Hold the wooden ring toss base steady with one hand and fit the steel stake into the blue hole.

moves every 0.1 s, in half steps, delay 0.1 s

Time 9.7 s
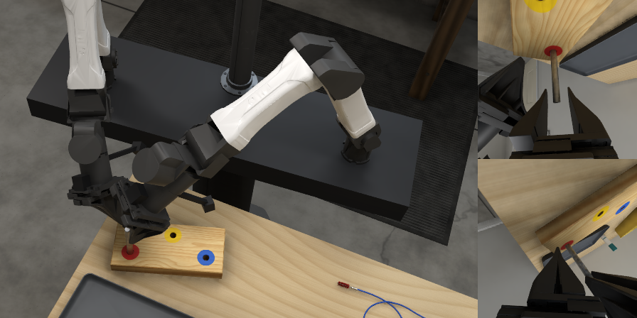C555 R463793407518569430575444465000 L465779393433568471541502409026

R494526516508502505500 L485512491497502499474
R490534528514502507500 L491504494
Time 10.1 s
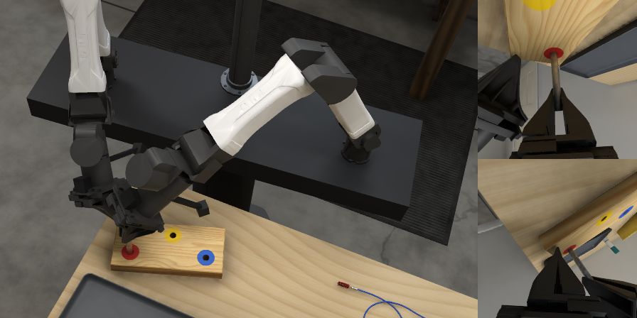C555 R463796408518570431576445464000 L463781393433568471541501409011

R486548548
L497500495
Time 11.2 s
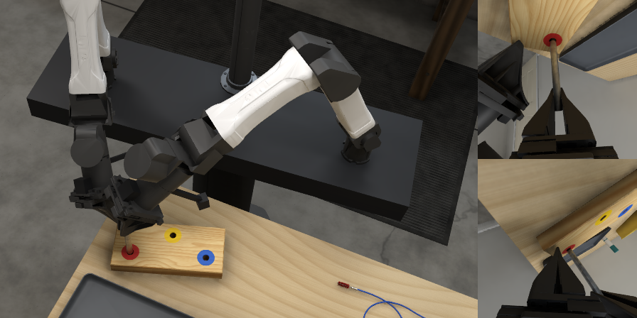C555 R463796408518569430575445464000 L464772392432568471541501409011

L570440494489500519500
L600460489491494515500
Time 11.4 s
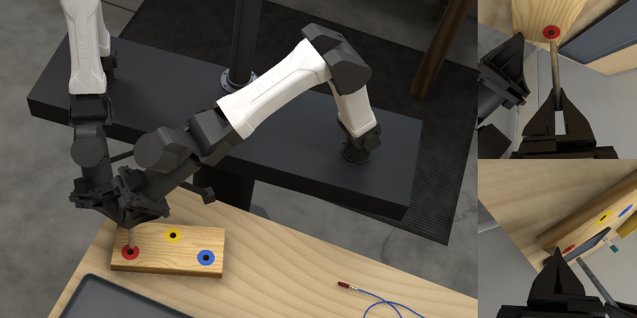C555 R463796408518569430575445464000 L467767393430565469541501409011

L617472488492492513500
L620480490492488510500
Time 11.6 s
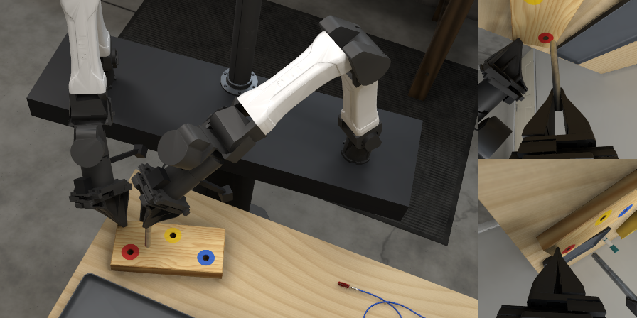C555 R463796408518569430575445464000 L477765392430563467543501410011

L620488493492488510500
L608498494494488506500
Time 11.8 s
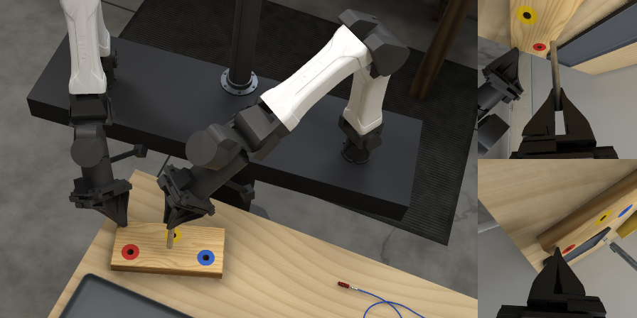C555 R463796408518569430575445464000 L487765392431562464547501412011

L587510494498488501500
L552518492502492499500
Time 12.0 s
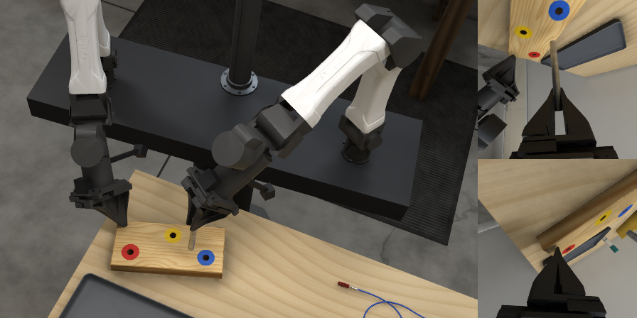C555 R463796408518569430575445464000 L497766391433562460551500414011

L520524490503496498500
L499522491502500499500
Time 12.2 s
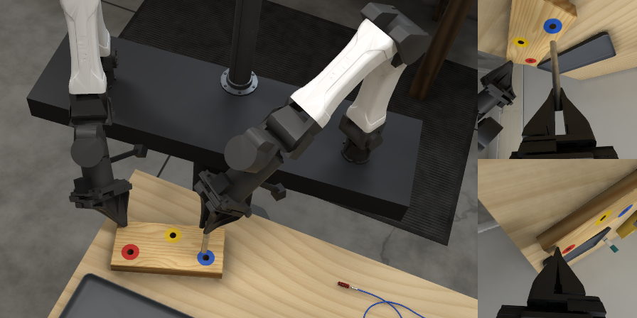C555 R463796408518569430575445464000 L502768391435564459553501415011

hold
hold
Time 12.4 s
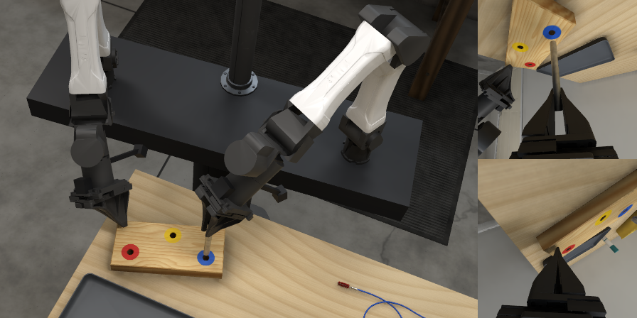C555 R463796408518569430575445464000 L502771391436566460554501416011

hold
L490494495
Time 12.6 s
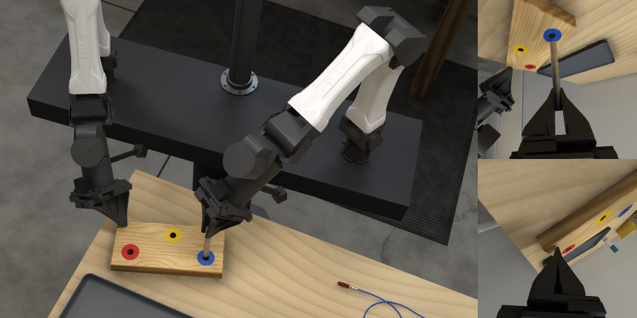C555 R463796408518569430575445464000 L502771391436566460554501416011

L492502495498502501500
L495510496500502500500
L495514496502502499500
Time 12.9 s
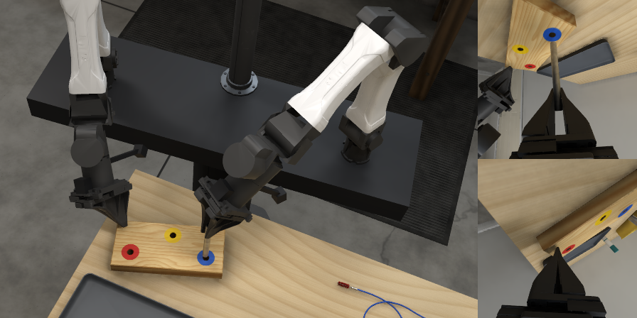C555 R463796408518569430575445464000 L502771391436566460554501416011

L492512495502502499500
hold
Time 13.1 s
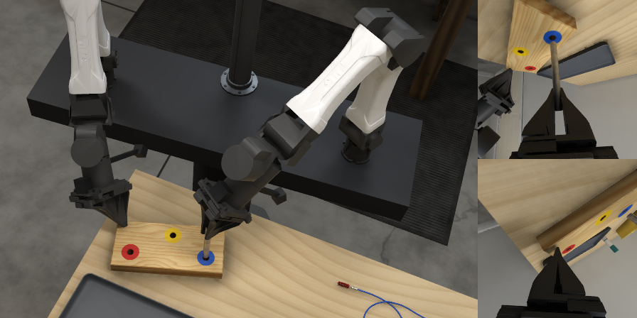C555 R463796408518569430575445464000 L502773390437567461554501416011

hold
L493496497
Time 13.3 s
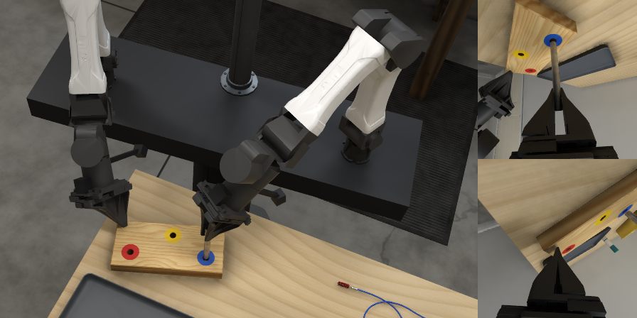C555 R463796408518569430575445464000 L502774390438568461554501416011

hold
L493496497
L493502497500502500500
L492510495
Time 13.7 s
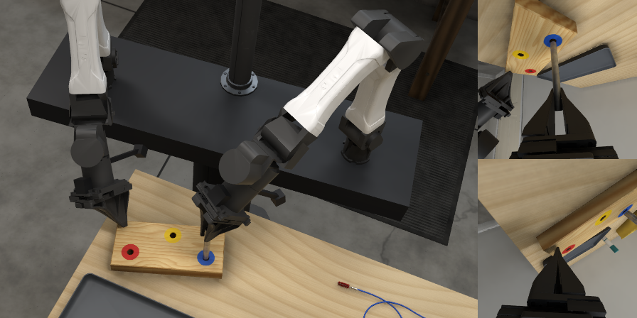C555 R463796408518569430575445464000 L502774390438568461554501416011

L489508490493500504500
L487506487487500509500
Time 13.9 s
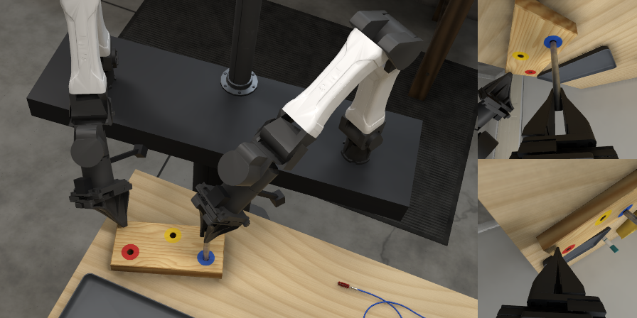C555 R463796408518569430575445464000 L502776390439569462554501416011

L490512488
L495520492489500505500
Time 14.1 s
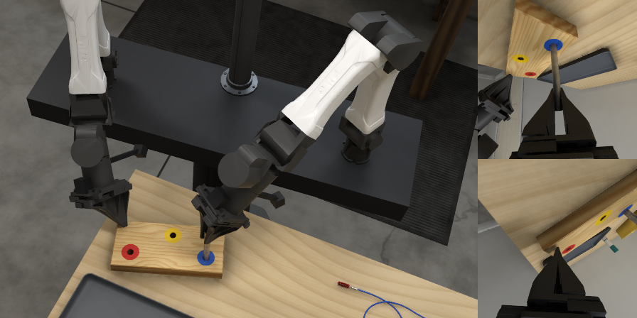C555 R463796408518569430575445464000 L502777391438568461554501416011

L506532498496500498500
L516540506502500492500
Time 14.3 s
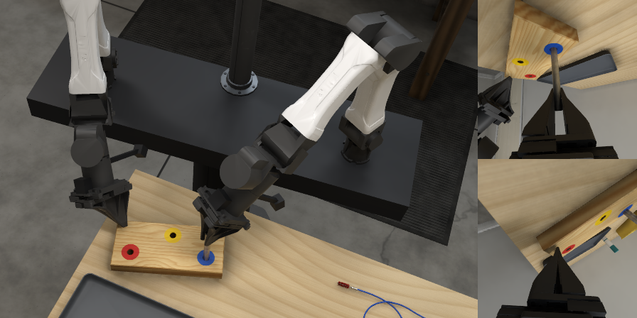C555 R463796408518569430575445464000 L502779391438568461554501416011

L519534507503500491500
L517528508
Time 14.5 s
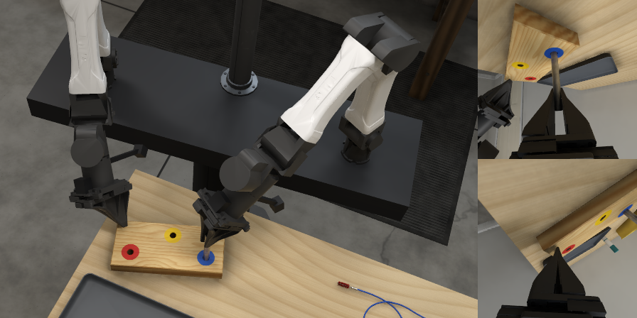C555 R463796408518569430575445464000 L502781391438568461554501416011

hold
hold
R485542546525502510500 L509510503501500494517
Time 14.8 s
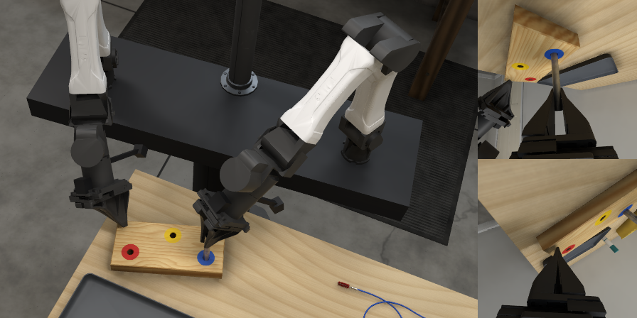C555 R463796408518569430575445464000 L502782391438567461554501416011

R487538542522500507500 L504504499499500496500
R490532535519500507500 L512506507503502493500
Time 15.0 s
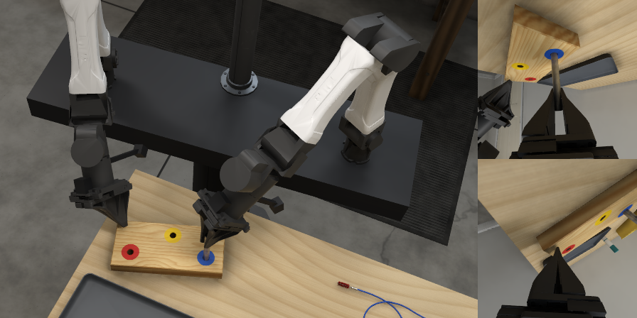C555 R463796408518569430575445464000 L502782391438567461554501416013

R492524532518500505500 L522504515506502491506
R496508534517498503500 L541490530510504489500
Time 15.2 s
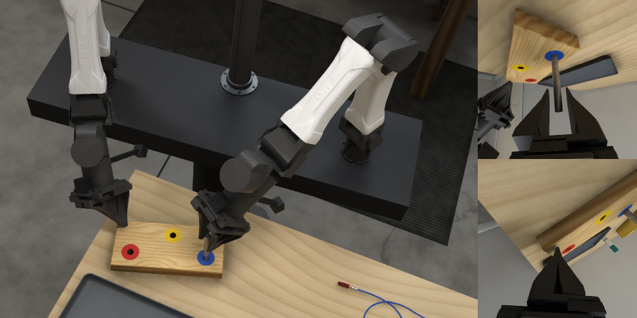C555 R463796408518569430575444464000 L502782391438568461554501416028

R496490541518496502530 L560468547510506489540
R493464567518494502500 L574440559508506490540
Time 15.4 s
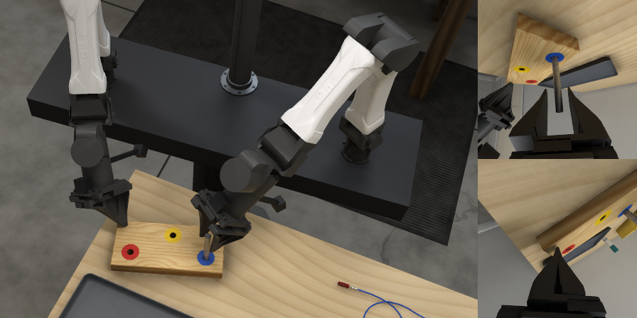C555 R463796408518569430575444464000 L504782392439569462554501416034

R488440584513492501540 L582424566509506492519
R484422589506494501540 L572414556503504498500
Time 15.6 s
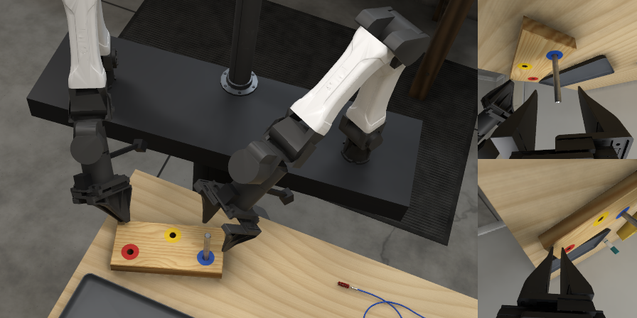C555 R463793410518571432575445463024 L508777394439569462553501415074

R481422584500498500533 L560418540500500500500
R486448566503500501500 L541444526500500500500
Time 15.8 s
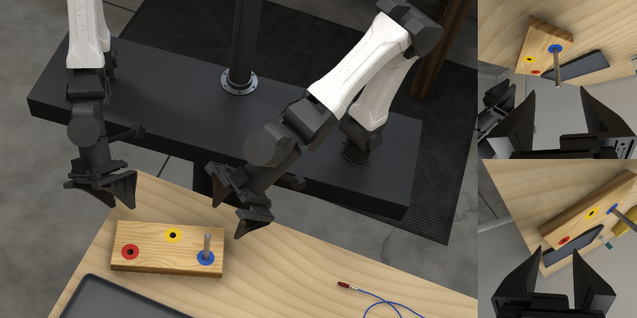C555 R461785414519569430576445465064 L513768398438568461553500415075

R493478548 L524470515
hold
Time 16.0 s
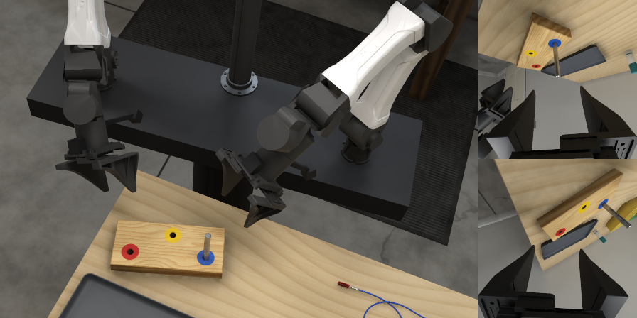C555 R460778419518567428575443467075 L516762399437566460553500415075

R498512523510498501500
hold
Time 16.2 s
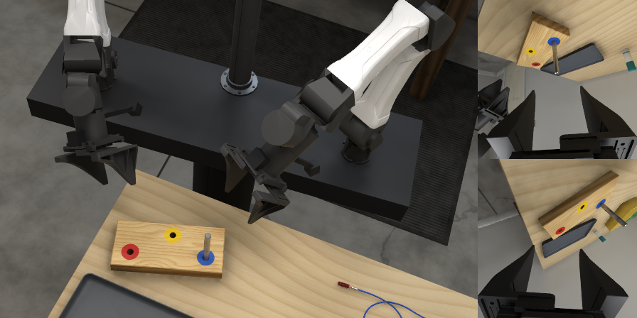C555 R460777421518568429575444466075 L517761400437567460554500416075

hold
hold
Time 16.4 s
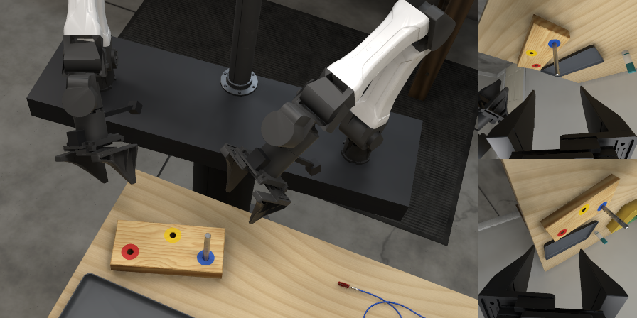C555 R460778422518569430575445465075 L517761400438567460554500416075

hold
hold
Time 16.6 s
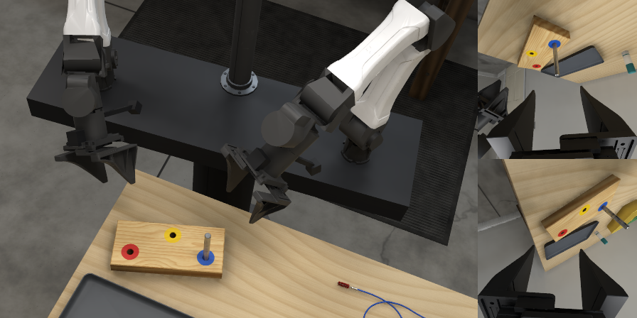C555 R459778422518569430576445465075 L518761400438568461554500416075

hold
hold
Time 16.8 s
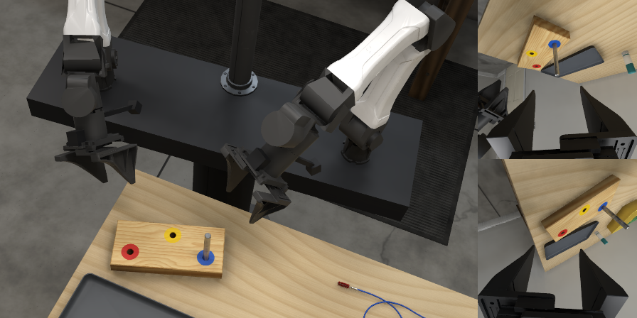C555 R459778422518569430576445465075 L518761400438568461554500416075

hold
hold
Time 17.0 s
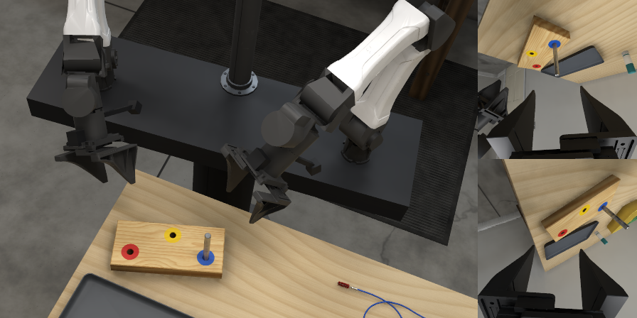C555 R459778422518569430576445465075 L518761400438568461554500416075

hold
hold
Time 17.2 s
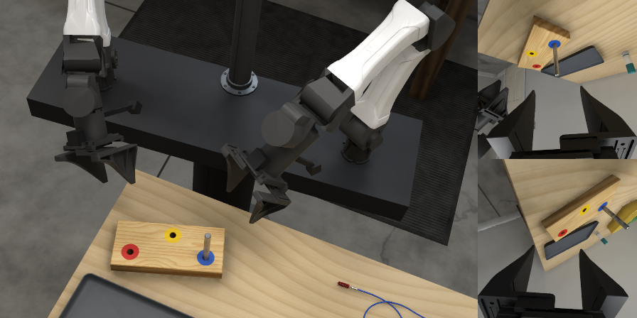C555 R459778422518569430576445465075 L518761400438568461554500416075

done
